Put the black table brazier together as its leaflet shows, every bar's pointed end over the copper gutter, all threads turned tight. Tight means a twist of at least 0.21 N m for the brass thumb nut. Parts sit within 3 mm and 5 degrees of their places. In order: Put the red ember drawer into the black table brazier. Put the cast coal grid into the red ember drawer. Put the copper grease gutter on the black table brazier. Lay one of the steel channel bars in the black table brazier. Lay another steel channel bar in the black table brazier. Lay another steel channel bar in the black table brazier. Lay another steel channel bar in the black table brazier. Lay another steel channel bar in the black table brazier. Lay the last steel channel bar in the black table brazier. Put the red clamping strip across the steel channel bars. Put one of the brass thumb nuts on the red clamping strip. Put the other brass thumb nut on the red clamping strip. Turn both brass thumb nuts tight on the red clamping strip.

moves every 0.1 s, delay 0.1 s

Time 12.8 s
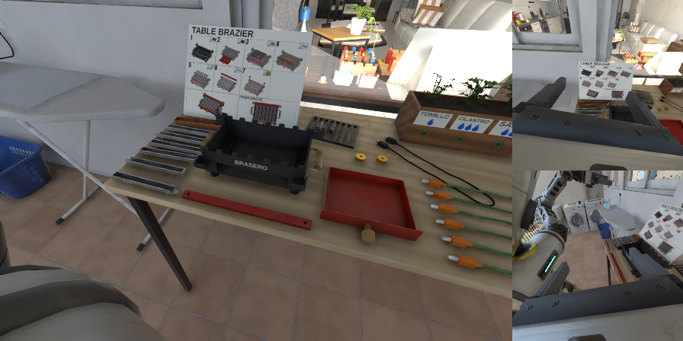C543 R543508271412525540539491592110e608561228 L437484346529529591592518465110e378504250 E528543

hold
B498500504
B495500514
B489500528
L498500499 B484499542
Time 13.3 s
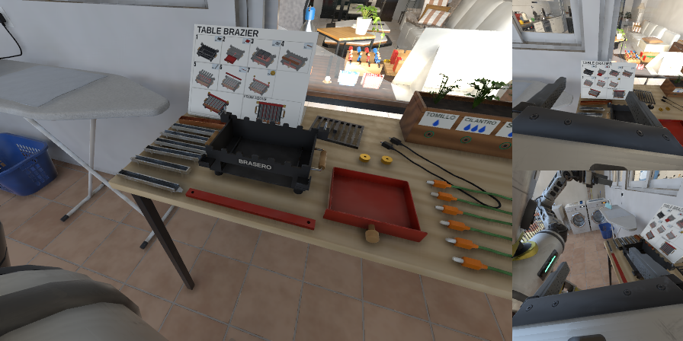C543 R543508271412525540539491592110e608561227 L437484346529529591592518465110e378504251 E528543

B479499554
R499500500 B476499564
B473498570
L499500499 B471498574
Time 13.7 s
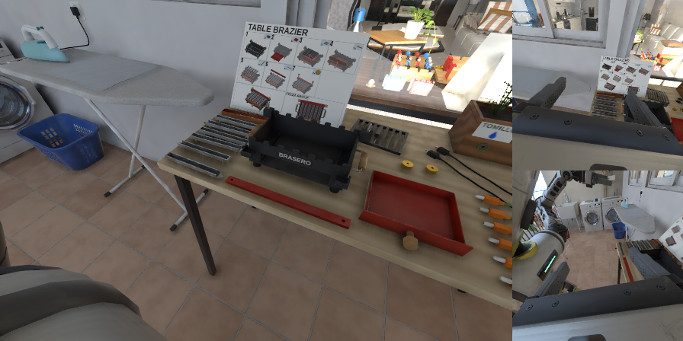C543 R543508271412525540539491592110e608561226 L437484346529529591592518465110e380504254 E528543

B471498574
B473498572
B475498567
B477499560
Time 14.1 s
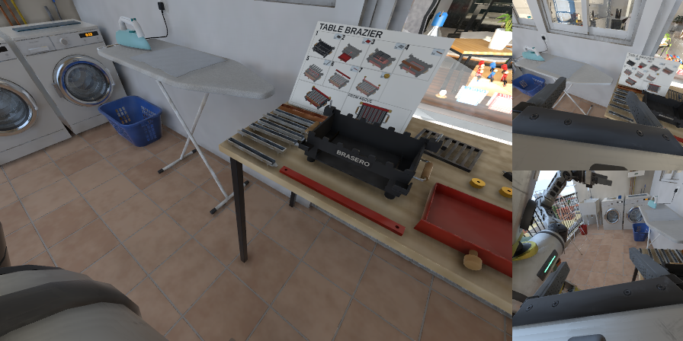C543 R543508271412525540539491592110e608561226 L436484346529529591592518465110e380504254 E528543

B481499550
L501500501 B486499537
B491500523
R502500500 B496500510
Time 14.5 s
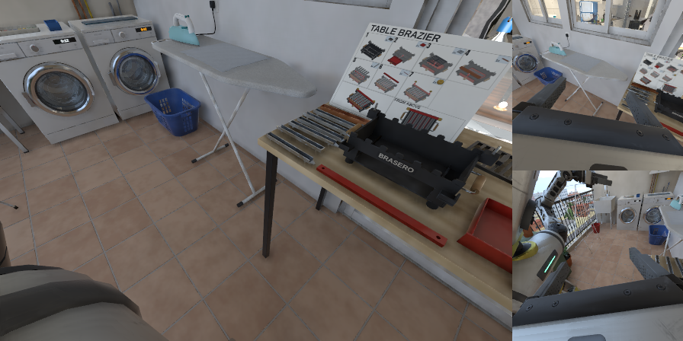C543 R543508271412525540539490592110e608561227 L437484346529529591592518465110e379504251 E528543

L501500501
hold
hold
hold
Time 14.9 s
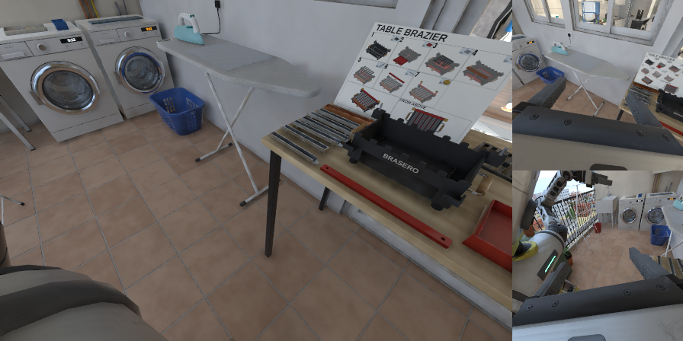C543 R543508271412525540539491592110e607561228 L437484346529529591592518465110e378504250 E528543

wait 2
E498500
E483498
E454495
E419491
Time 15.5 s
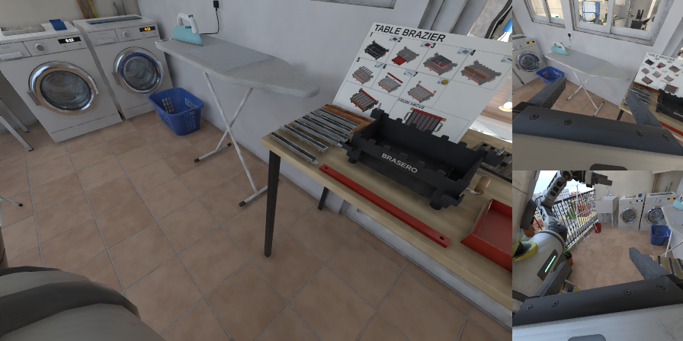C543 R543508272411525539538491592110e608561229 L435484345527529592593518467110e378504248 E528543

E389487
E371485
E368485
E382486
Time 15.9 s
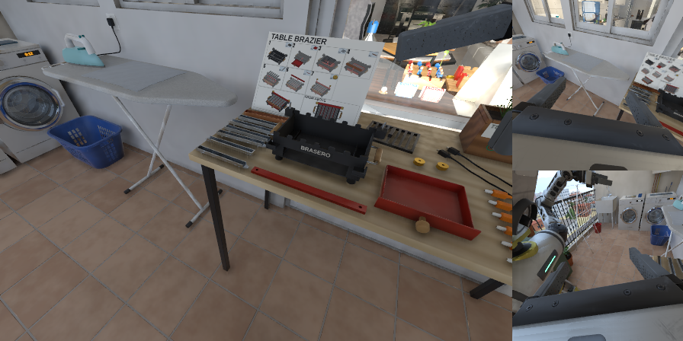C541 R521509286403525500498491600110e597562273 L393485311489529595598518506110e379505199 E504540

E410490
E446494
hold
hold
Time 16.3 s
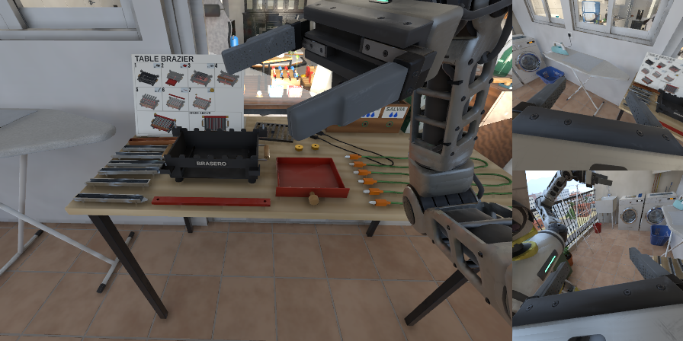C538 R493510291412525460456491589110e568563311 L367486259450529582586518547110e401506152 E479537

hold
hold
hold
hold
R504507507501501497460
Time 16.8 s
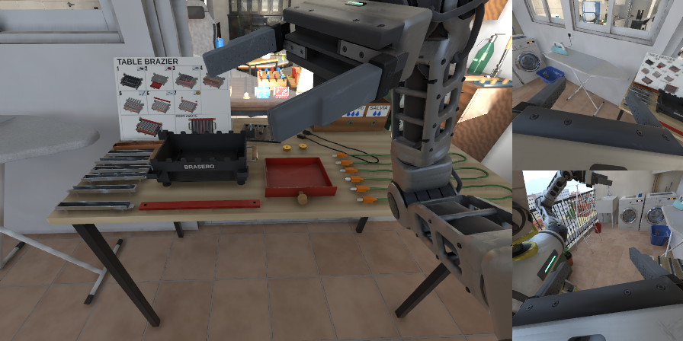C538 R491510291413525457453491588110e566564313 L366486255447529580585518550110e404506149 E478537

R508516515502503494460
R513526524504505490460
R517533531505507488460
R520537535505508486460
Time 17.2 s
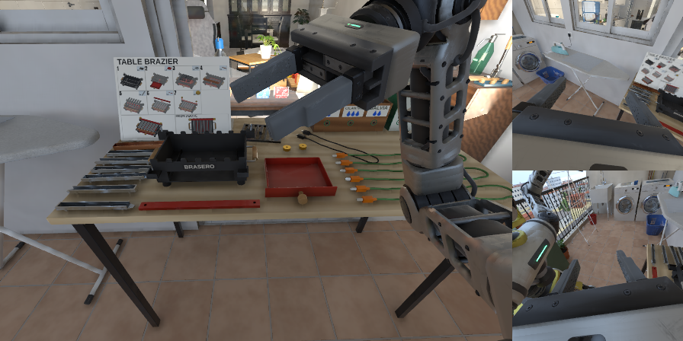C538 R495519298415536463457492590052e570564311 L366486255447529580585518550110e404506149 E477537

R522539537505508484485
R522540537505507483500
R522541537505508484500e527490488
R522541537504508484500e529487487
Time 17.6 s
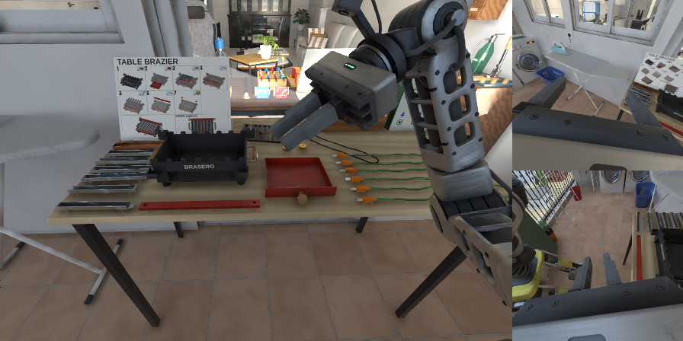C538 R505536314422557475466494594022e581564306 L366486255447529580585518550110e404506149 E477537

R523540537504508483500e528482489
R523540537504508483500e521484492
R523540537503508484500
R523540536502508484500
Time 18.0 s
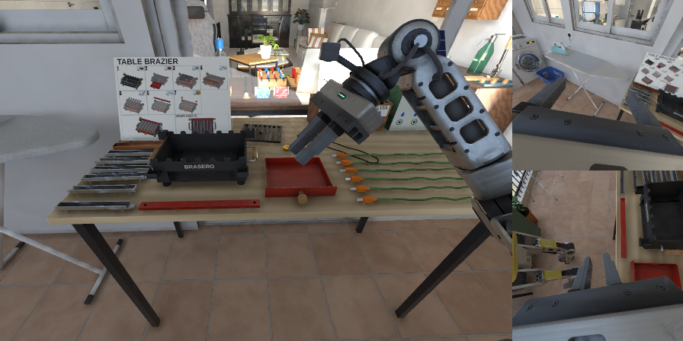C537 R515553330436576487476496597022e592558301 L366486255447529580585518550110e404506149 E478537

R523540536502508483500
R522540535502508483500e501494502
R522540534502508483500e500491504
R522540532501508484500e496497505
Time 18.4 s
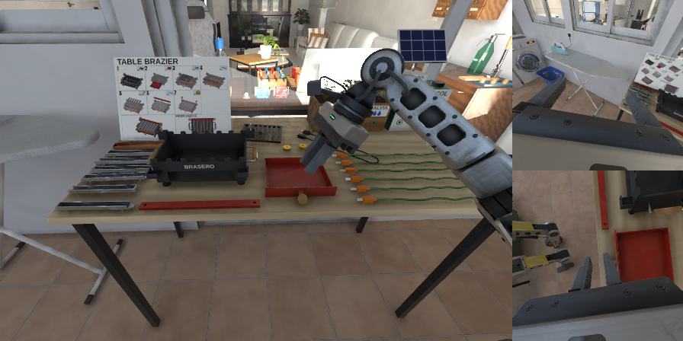C538 R525571345455589495487499599022e593556301 L366486255447529580585518550110e404506149 E478537

R519537528501508485500
R514530521501506488500
R509522513500504492500
R505512507500502496500
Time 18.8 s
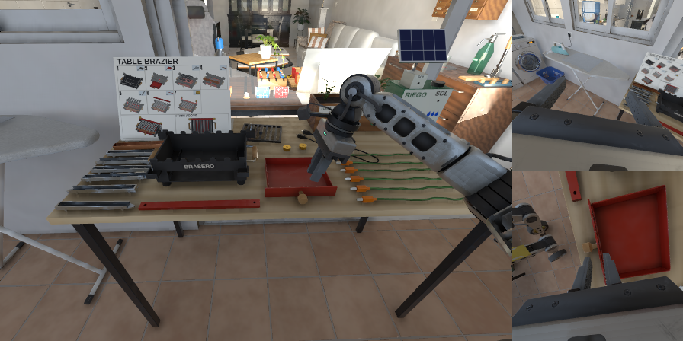C538 R532585356474596499496500600022e590556304 L366486255447529580585518550110e404506149 E478537

hold
hold
hold
hold
R500506498
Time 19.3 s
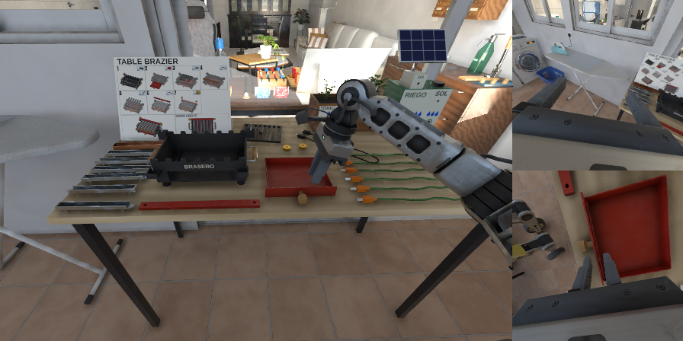C538 R533587357476597499497500600022e590556304 L366486255447529580585518550110e404506149 E478537

R500513497
R500519498
R500522499
R500520500
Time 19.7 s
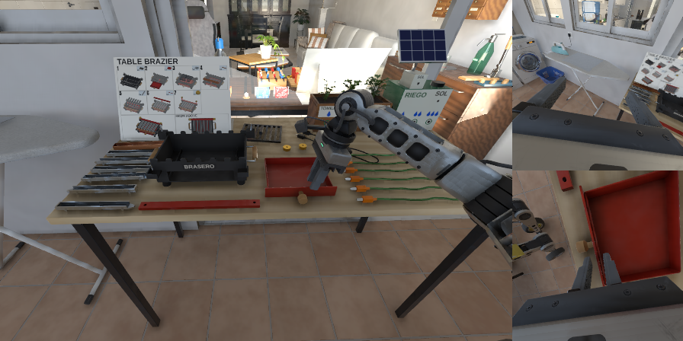C538 R533593356476597499498500600022e590558303 L366486255447529580585518550110e404506149 E477537

R500515500
R500510500
R500505500
R500502500
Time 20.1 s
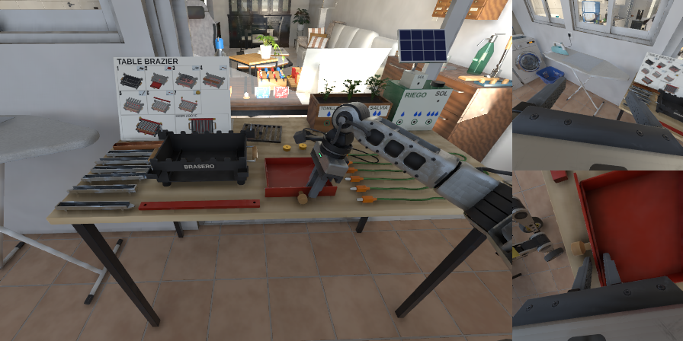C538 R533599356476597499497500600022e591559301 L366486255447529580585518550110e404506149 E477537

hold
R500500500500500500478
hold
hold
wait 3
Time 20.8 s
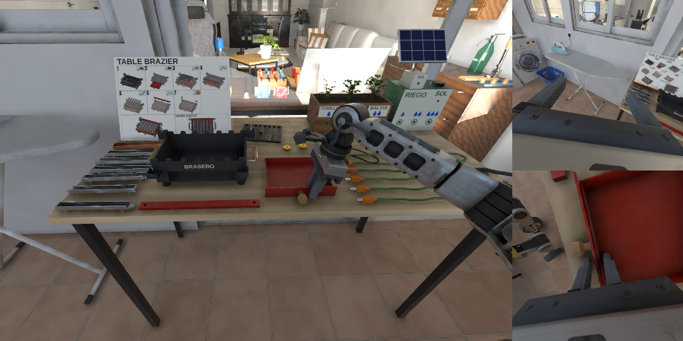C538 R533599356476597499497500600010e591560301 L366486255447529580585518550110e404506149 E478537

hold
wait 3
R500495495
R500490488
R500484477
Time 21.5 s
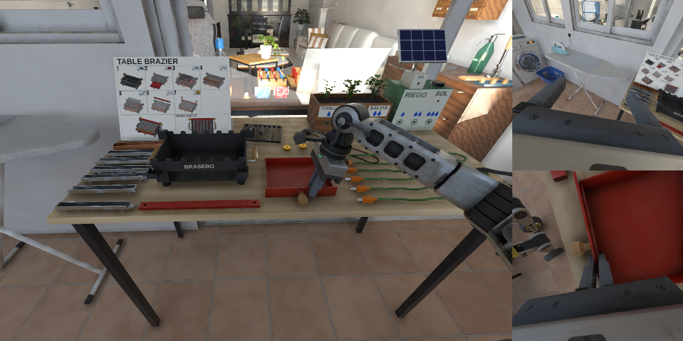C538 R533599355476597499498501600007e591559301 L366486255447529580585518550110e404506149 E478537

R500481466
R499484456
R497489450
R492492448
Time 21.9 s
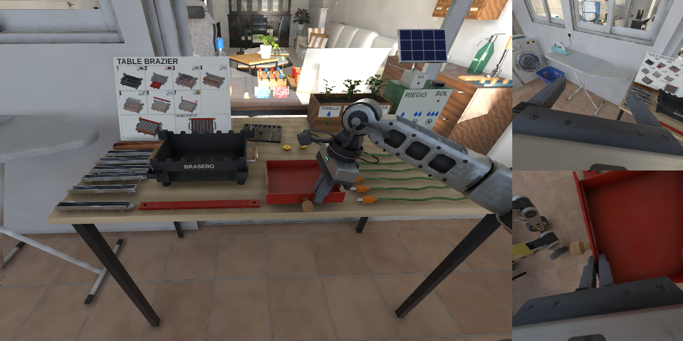C538 R533593341476597499498500600007e599555295 L366486255447529580585518550110e404506149 E478537

R485493450
R474496457
R464497466
R455498476
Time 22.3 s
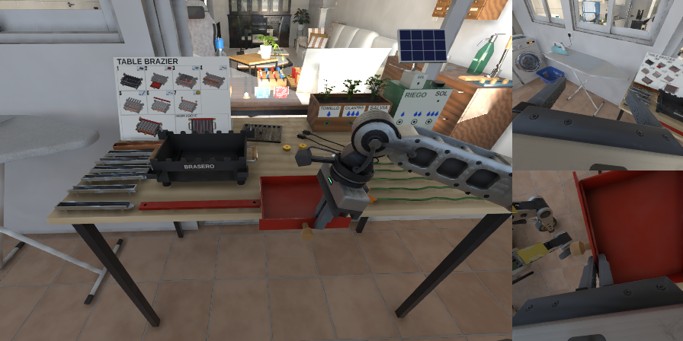C537 R527591321476597499498500600007e604552292 L366486255447529580585518550110e404506149 E478537

R449499484
R446500490
R445500495e447515527
R445500499e450502526
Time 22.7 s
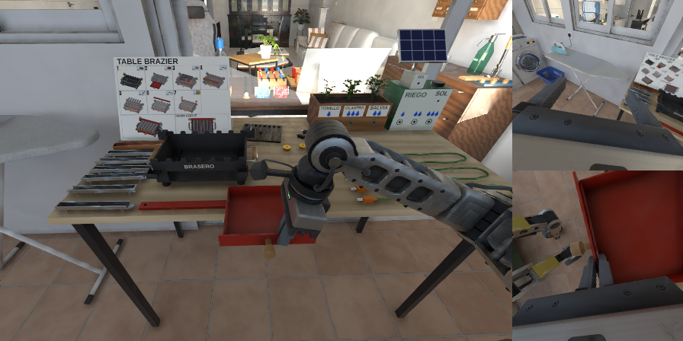C538 R506591313477597499498501600007e584565303 L366486255447529580585518550110e404506149 E477537

R445500502e451496523
R446500507e451498518
R449500512
R457500520
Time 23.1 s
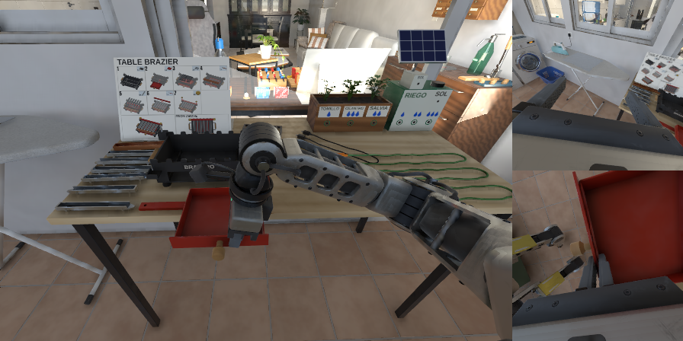C538 R482592313477597498497501600007e562566313 L366486255447529580585518550110e404506149 E478537

R466499526
R479499527502500502500
R489499523
R497499514
